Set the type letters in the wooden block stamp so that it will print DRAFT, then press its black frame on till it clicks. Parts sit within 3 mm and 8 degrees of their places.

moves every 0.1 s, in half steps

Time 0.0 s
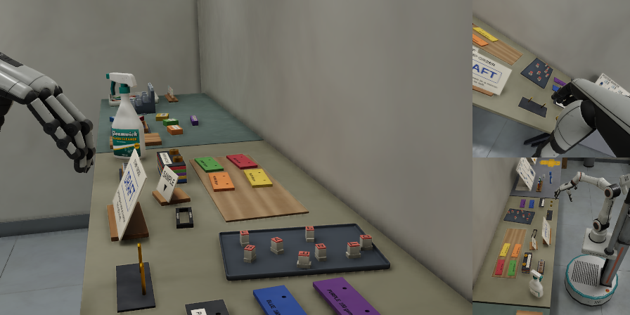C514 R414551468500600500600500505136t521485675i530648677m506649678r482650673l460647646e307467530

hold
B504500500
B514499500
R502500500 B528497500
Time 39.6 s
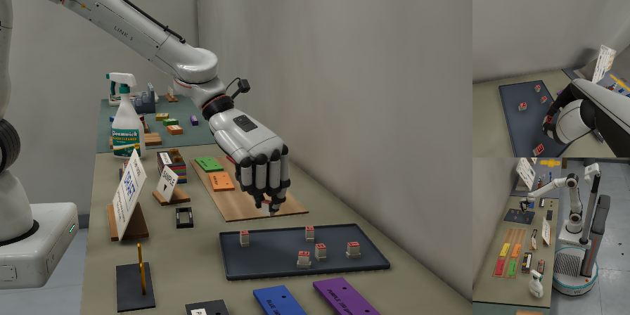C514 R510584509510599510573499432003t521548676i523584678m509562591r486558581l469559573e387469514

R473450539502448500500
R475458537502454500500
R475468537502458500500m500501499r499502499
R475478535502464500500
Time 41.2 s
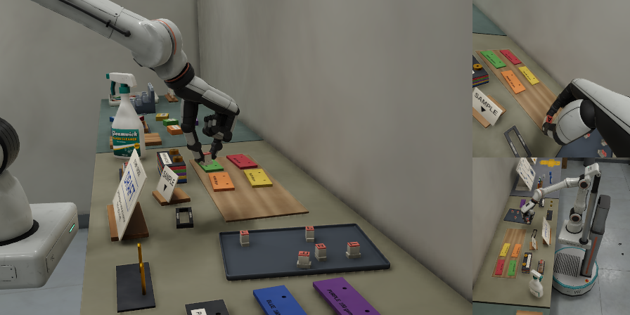C514 R477572555492599509581501559004t521548676i523584678m509564589r485561579l469560572e365467512

R445500579504442503500
R445500579504444503500
R447500580504444503500
R447500582503442504500
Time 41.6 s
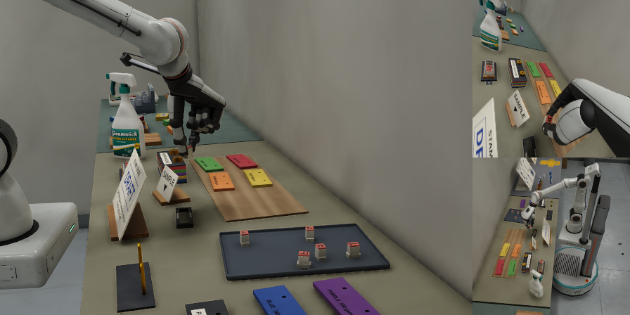C514 R466572573489599505548501588004t521548676i523584678m509564589r485561579l469560572e370467513

R445500579503442504500
R445500579504442503500
R445500579504444503500
R443500581501444504500
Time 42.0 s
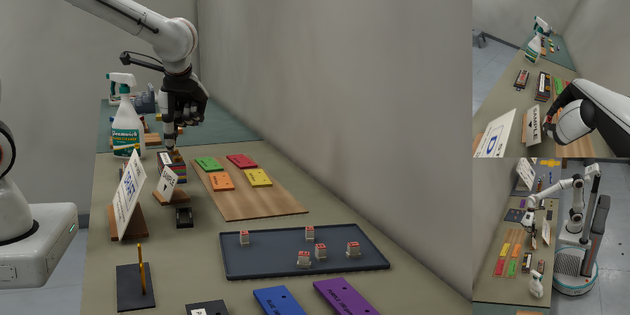C514 R454572590488599500507501600004t521548676i523584678m509564589r485561579l469560572e379468516

R443500579501444504500
R443500579501442504500
R445500577504442503500
R445500579504444503500
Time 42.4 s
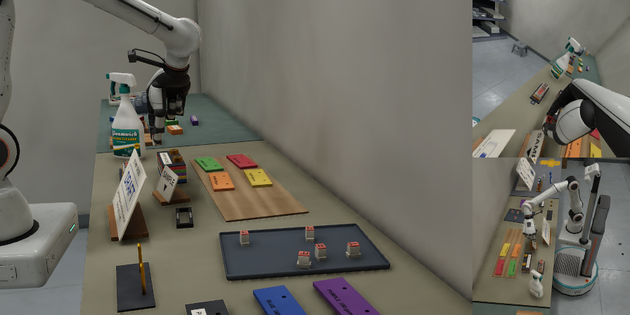C514 R442571607488599494464501593004t521548676i523584678m509564589r485561579l469560572e389470525

R443500579501444504500
R443502577499444504500
R444504575502444502500
R448508570502444502500
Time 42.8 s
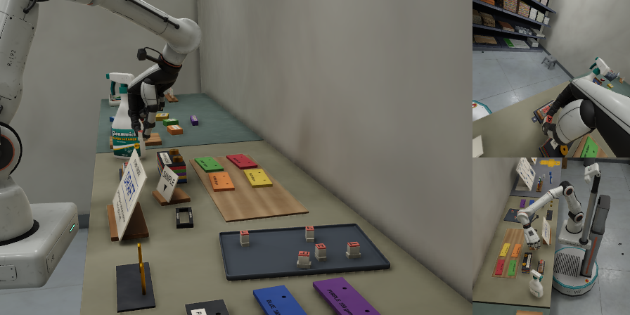C514 R431572622491599490432501573004t521548676i523584678m509564589r485561579l469560572e397475540

R453514564500444502500
R456524559500444502500
R459532553502444502500
R463538548502444502500
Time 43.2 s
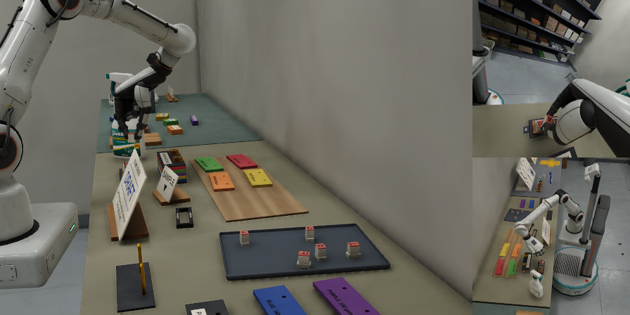C514 R421576636495599486407501538004t521548676i523584678m509564589r485561579l469560572e401485557

R468542542500444500500
R471542536500448500500
R471540534500452500500
R478534525500464500500
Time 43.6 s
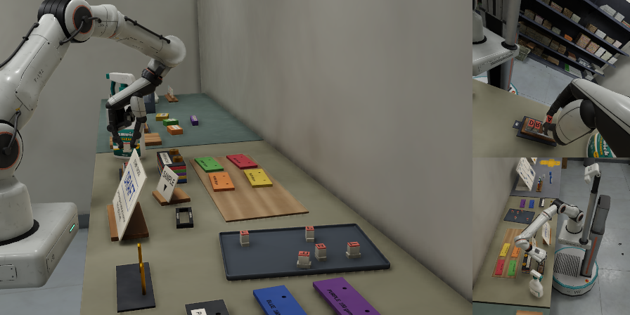C514 R414586646501599486400500492004t521548676i523584678m509564589r485561579l469560572e402498573

R489526511500482500500
R498514502500494500500
R500504500
hold
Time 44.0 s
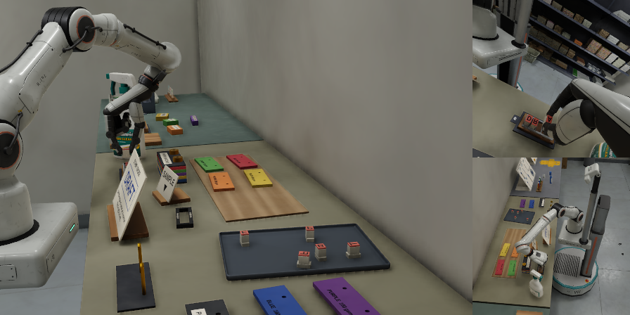C514 R413590648503599486401500483004t521548676i523584678m509564589r485561579l469560572e401502577

hold
R501498496
R505500493491500493500
R509506491482498483500
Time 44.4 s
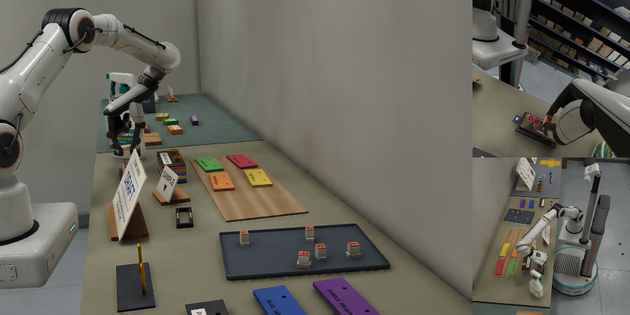C514 R414590647505598483401502483004t521548676i523584678m509564589r485561579l469560572e401502577

R502516498475498478500
R496522503475500476500
R494522503482500483500
R496516501491500491500
